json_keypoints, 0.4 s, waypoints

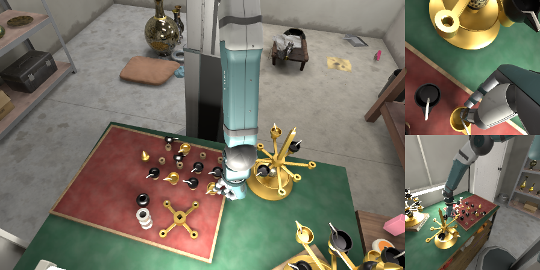R 512 213 36, -1 -60 -80, 1 80 -60, 0, tips 15 37 124, 17 54 126, 7 43 70. Base. Camera 844 251 700, -61 -19 -77, -33 94 3
{"arm": {"points": [513.1, 285.1, 132.0, 512.3, 205.0, 42.1, 512.5, 221.0, 30.1], "thumb": [15.5, 37.0, 124.1], "index": [16.6, 54.3, 126.0], "middle": [6.7, 43.3, 70.1]}, "base": [0.0, 0.0, 0.000]}

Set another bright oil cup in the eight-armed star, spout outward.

{"arm": {"points": [513.6, 286.8, 157.1, 512.8, 206.8, 67.1, 513.0, 222.8, 55.1], "thumb": [16.0, 39.9, 123.4], "index": [16.6, 50.5, 124.8], "middle": [6.6, 43.3, 69.2]}}
